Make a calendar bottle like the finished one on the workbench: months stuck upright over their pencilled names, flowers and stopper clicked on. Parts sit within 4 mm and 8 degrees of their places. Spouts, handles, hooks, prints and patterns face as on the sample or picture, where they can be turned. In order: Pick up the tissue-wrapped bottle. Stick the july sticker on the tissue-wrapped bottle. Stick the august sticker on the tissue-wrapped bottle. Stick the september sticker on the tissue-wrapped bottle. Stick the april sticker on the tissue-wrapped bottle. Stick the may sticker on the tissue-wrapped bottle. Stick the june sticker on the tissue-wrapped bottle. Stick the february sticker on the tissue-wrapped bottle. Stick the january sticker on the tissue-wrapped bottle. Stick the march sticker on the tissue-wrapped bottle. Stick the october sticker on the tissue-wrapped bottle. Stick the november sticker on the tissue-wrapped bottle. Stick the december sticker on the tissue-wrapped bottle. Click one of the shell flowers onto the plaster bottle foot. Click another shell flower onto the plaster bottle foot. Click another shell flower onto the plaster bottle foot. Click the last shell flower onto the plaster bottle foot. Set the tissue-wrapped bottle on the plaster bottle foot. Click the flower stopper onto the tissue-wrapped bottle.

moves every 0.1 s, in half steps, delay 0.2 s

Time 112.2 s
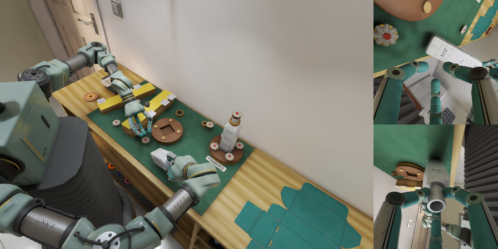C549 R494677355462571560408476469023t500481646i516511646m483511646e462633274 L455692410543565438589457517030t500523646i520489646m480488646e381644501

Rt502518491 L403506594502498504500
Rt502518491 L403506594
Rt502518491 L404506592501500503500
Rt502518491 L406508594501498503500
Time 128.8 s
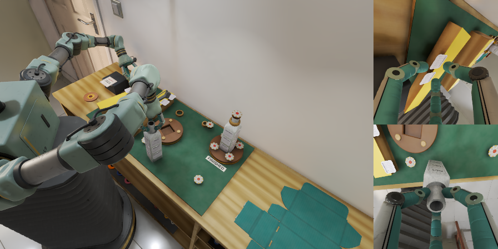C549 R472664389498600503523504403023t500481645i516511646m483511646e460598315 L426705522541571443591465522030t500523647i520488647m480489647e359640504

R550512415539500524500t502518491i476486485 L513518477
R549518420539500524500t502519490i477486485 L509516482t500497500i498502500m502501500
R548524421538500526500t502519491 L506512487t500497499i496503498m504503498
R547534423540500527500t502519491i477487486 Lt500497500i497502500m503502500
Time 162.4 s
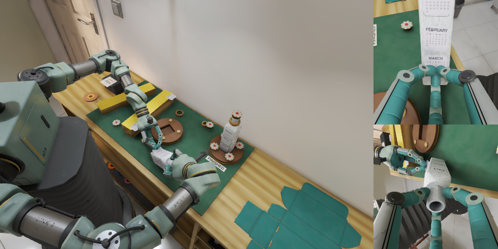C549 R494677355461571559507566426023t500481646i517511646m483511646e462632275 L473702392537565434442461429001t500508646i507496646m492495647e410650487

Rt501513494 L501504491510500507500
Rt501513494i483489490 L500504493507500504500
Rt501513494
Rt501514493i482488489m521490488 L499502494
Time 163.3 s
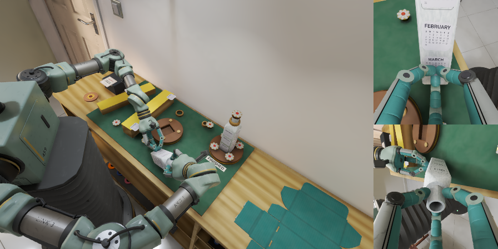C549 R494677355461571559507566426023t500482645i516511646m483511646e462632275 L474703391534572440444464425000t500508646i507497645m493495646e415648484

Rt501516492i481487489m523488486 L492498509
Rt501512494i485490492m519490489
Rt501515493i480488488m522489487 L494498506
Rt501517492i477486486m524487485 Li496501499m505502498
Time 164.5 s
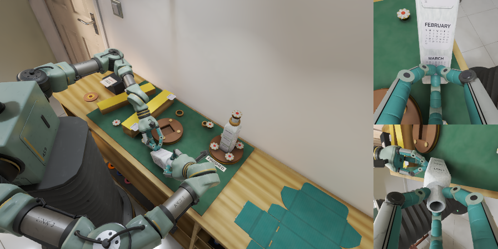C549 R494677355461571559507566426023t500482645i517511646m484512646e462632275 L473703391534572440445463425003t500509646i509498646m492495647e414649485

Rt502518490 L483526522t500513500i510490500m487493499
Rt502519490 L477522530497498501500t500514501i511488501m484491500
Rt502519490i476486485 L476510537494500498500t500514501i511488501
Rt502516492i480488488m523488486 L478488536488500492500t500505501i504495501m496498501
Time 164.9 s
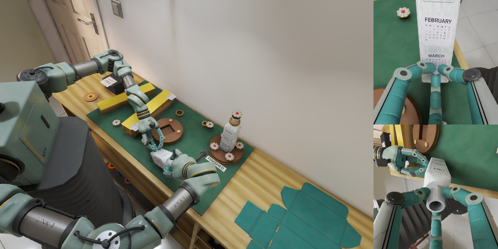C549 R494677355461571559507567426023t500482645i517511646m484511646e462632275 L472707394534572440445463425018t500518646i516494645m486492646e411650487

Rt501512495i484490492m519490490 L478478533485500490500t500498500i499500500m501501500
Rt501512494i483489490 L484480523t500496500i497502500
Rt501513494i482489490 L491488511t500497500m502501500
Rt501513494 L496496502498500499500
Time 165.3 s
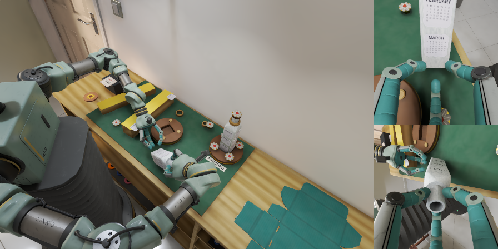C549 R494677355462571559507566426023t500481646i517511646m484511646e462632275 L468705400537566435444460428034t500525647i522487646m479488646e402651492

Rt501513494i482490490 L498498499t500499500i499501500
Rt501513494
Rt501513494 L497494501499498502500
Rt501515493i480488488m522489487 L488474514501494510500e494478508
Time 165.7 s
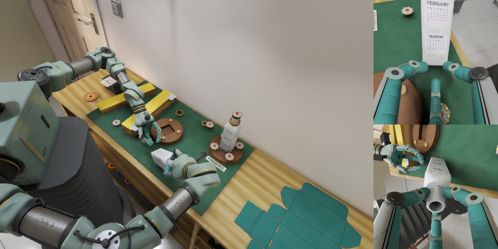C549 R494677355461571559507566426023t500481646i517511646m483511646e462632275 L468705401538565434443460428030t500523647i520488646m480489647e401651492

Rt501517491i478487486m524487485 L482454531500484522500e488456514
Rt502519490i476485484m526486483 L483442547502468540500e486446517
Rt502519490 L491446557501452556500e497448508
Rt502519491i477486486 L502454562503442564500
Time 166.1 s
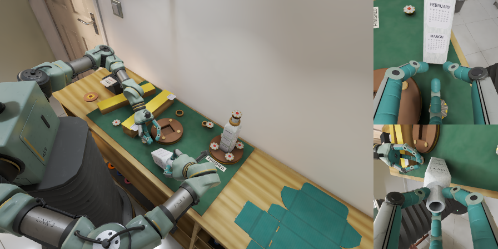C549 R494677355461571559507566426023t500481645i516511646m483511646e462632275 L466700404536568436451455425029t500523647i519488646m480489647e399645495

R495496504t502513494i484490492m520490489 L510464564504436565500
R485482519490500493500t501514493i484490491m521490488 L516470566508432563500
R472466539480498487500t501516492i479487487m523488486 L520474567510428560500
R459454557468498479500t502518491i476486485m525487484 L521478569514426555500
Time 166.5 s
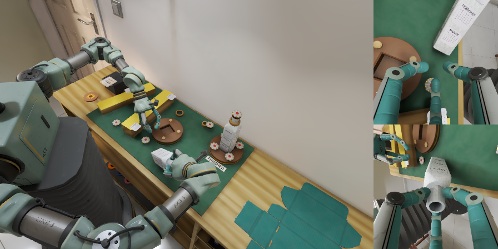C549 R494677355462571559507566426023t500481646i517511646m483511646e462631275 L467693416528581449500447415029t500523647i519488646m480489647e400637495

R451450566463500476500t502519490i475485484m526486483 L521482572516424552500
R448454574462500474500t502519490 L525482574518422548500
R447458575462500474500t502519490i476486485 L526484575519420544500
R447466575462500474500t502519490i477486486 L528484574522420539500
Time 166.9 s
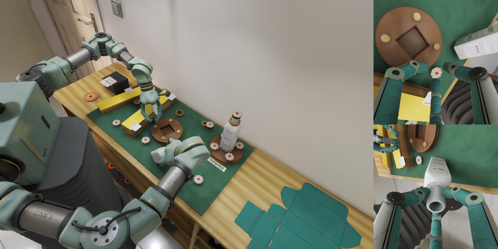C549 R488670365471585544515550415023t500481645i517511646m484511646e464618283 L470690429518593467554462425029t500523647i519488646m480489647e405630492

R446472577463500476500t502519490 L528486574524418536500
R445478579463500476500t502516492i479488488m523487486 L527486571527416532500e546460463
R444484576463500476500t502514493i482490490m520489488 L527486571530416527500
R449488569465500477500t502516492i479488488m523488486 L527486571533416522500
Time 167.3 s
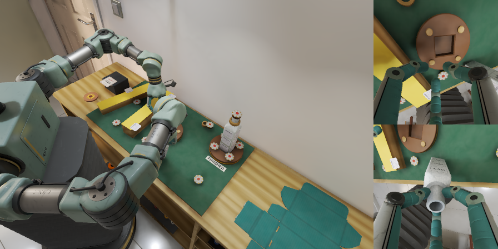C549 R479665378485596523521526406023t500481646i517511646m484511646e463605301 L475688443506599485590488459029t500523647i519488646m480489647e412624487

R456490559470498480500t502518491i476486486m525486484 L528488569535416519500
R471480540483482486500t502519490i475486484m526486483 L528488567539416514500
R481470521493462493500t502519490 L527490564541416511500
R488462511499438497500t502519490 L525490560543418507500
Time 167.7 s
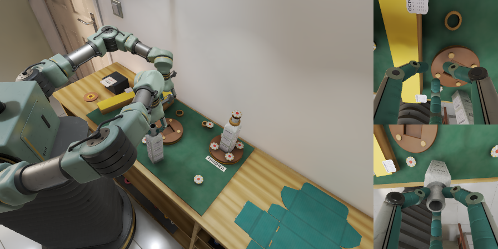C549 R471664390499600502524502403023t500481646i517511646m484511646e458596321 L480686457494600504599506510029t500523647i519488646m480489647e420618480

R485462512502420501500t502519490 L524490554545418504500
R483464518502412501500t502519490 L520492549547420498500
R480466523500408500500t502519490 L518492546549424495500
R480466523500408500500t502519490 L511494534547432491500
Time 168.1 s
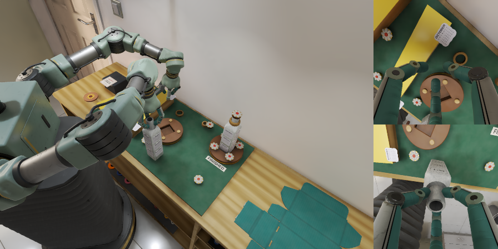C549 R469658393500600500559500419023t500481646i517511646m484511646e456592324 L485685469482595524581501558029t500523647i519488646m480489647e429616470

R480466523500408500500t502519490m525485483 L507494522542444492500
R481468521500408500500t502519490 L503496509527464492500
R481472518501410498500t502519490
R486478514501418498500t502519490
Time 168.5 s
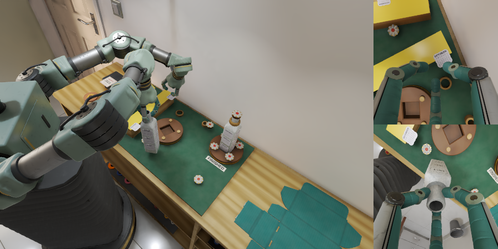C549 R466653398500600500593500463023t500481646i517511646m484511646e453589329 L487684476473587540551478583029t500523647i519488646m480489647e435617462

R489482509501432498500t502519491
R492488504500456500500t502519490m525486484
Rt502519490
Rt502519490i474486484
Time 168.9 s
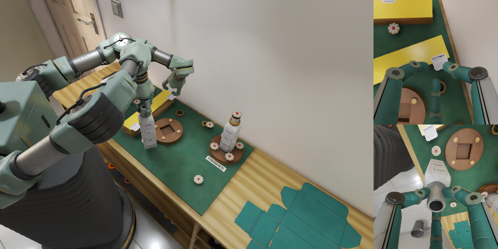C549 R464650401500600500599500510023t500481646i517511646m484511646e452588331 L487684476472587542548475584029t500523647i519488646m480489647e435617462

R498496496t502519490
Rt502519490
Rt502519490i475486484
Rt502519490
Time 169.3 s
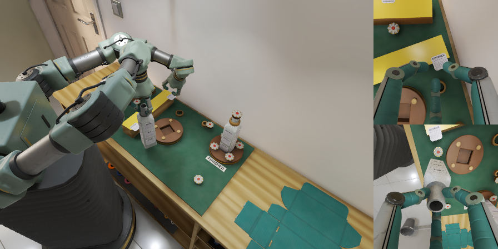C549 R464650401500600500599500515023t500481646i517511646m484511646e452588331 L488685476472587542548475584029t500523647i519488646m480489647e435617462

Rt502519490 L495496497
Rt502519490 L495494497
Rt502519490
Rt502519490
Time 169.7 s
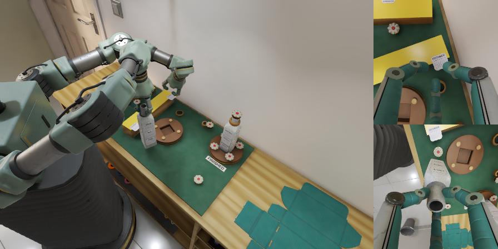C549 R464650401500600500599500515023t500481646i517511646m484511646e452588331 L487685476472587542548475584029t500523647i519488646m480489647e435617462

Rt502519490
Rt502519490
Rt502519490
Rt502519490 B501498502
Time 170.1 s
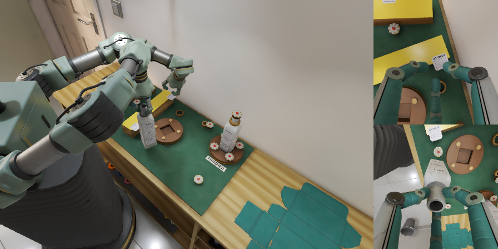C549 R464650401500600500599500515023t500481646i517511646m484511646e452588331 L487684476472587542548475584029t500523647i519488646m480489647e435617462

Rt502519490 B505491508
Rt502519490 B511480516
Rt502519490 B518470524
Rt502519490 B524461530
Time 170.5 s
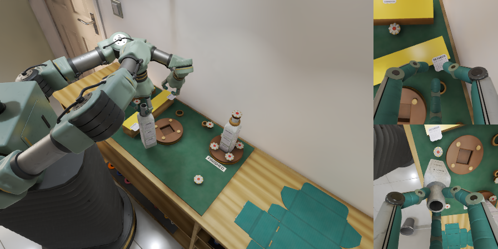C549 R464650401500600500598500517023t500481646i517511646m484511646e455588330 L486684476472587541546475585029t500523647i519488646m480489647e435617460

Rt502519490 L502496491502500501500 B528454536
Rt502519490m524486484 B531448541
Rt502519490 B534445545
Rt502519490 B535443546
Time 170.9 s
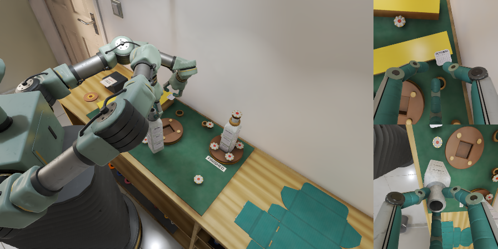C549 R476650394500600500596500527023t500481646i517511646m484511646e472588323 L489684471467586538537475589029t500523647i519488646m480489647e439617451

Rt502519490 L497498500 B535443546
Rt502519490i474486483 B534445544
Rt502519490 B531450541
Rt502519490i475486484 B527456536
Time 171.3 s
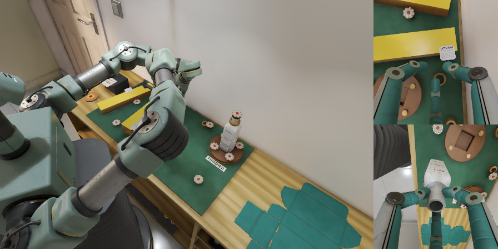C549 R488650389500600500592500540023t500481646i517511646m484511646e494588318 L491684467462586533525474594029t500523647i519488646m480489647e444617441

Rt502519490 B522463530
Rt502519490i474486483 B517471522
Rt502519490 B511481514
Rt502519490i475486484m524486485 B505492507
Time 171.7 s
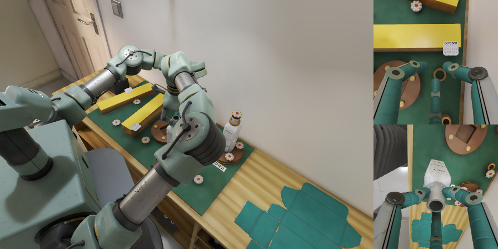C549 R498650386500600500588500548023t500481646i517511646m484511646e510588316 L494684464459586530516474595029t500523647i519488646m480489647e448617434

Rt502519490
Rt502519490i474486483
Rt502519490
Rt502519490
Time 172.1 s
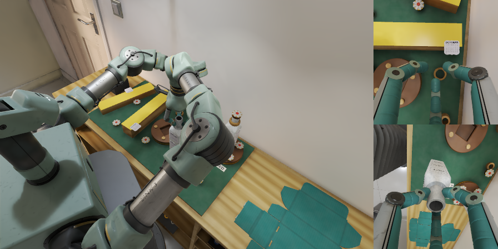C549 R498650386500600500587500549023t500481646i517511646m483511646e512588316 L493684464459586529515475596029t500523647i519488646m480489647e449617433

Rt502519490
Rt502519490i475486484
Rt502519490
Rt502519490i475485483
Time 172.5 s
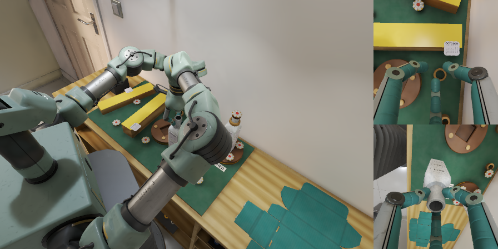C549 R498650386500600500587500549023t500481646i516511646m483511646e512588316 L494684464459586529515475596029t500523647i519488646m480489647e449617433

Rt502519490
Rt502519490
Rt502519490i475486484
R499498496t502519490 L499498498
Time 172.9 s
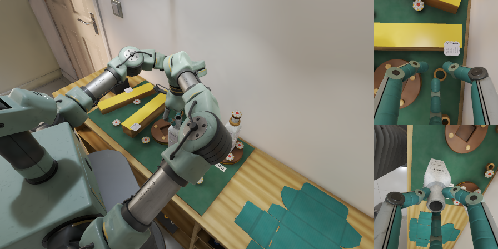C549 R498650386500600500587500549023t500481646i516511646m483511646e512588316 L493684464459586529515475596029t500523647i519488646m480489647e449617433

R498524497499498498500t502519490 L500504514
R497554500498496497500t502519490 L501514536
R497570500498496497500t502519490 L502526555500502500500
R499564498t502519490 L503536567
